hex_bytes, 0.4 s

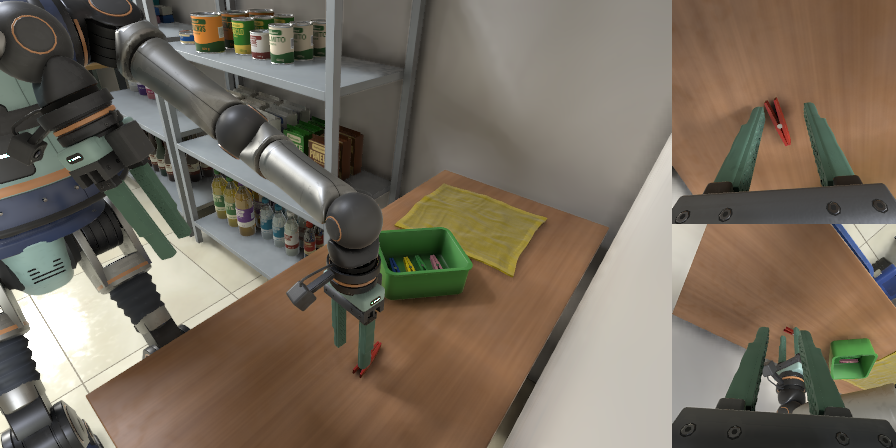R -189 276 370, 39 92 -5, 11 0 99, 32. L 37 480 373, 3 100 -3, -65 5 75, 42. Camera 523, 1 56 83, 100 -3 0

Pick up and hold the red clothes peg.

8008008008008008009A669277E7F18877D6554798
